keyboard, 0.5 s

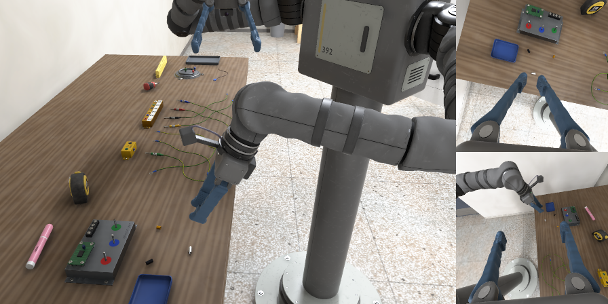R -5 234 833, 0 63 -78, -100 2 2, 124. L -57 482 563, -44 90 4, 0 -4 100, 24. Camera 621, 0 53 85, 100 0 0

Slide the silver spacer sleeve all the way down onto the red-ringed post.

L> a20 f69 w10 k1 q1 l2
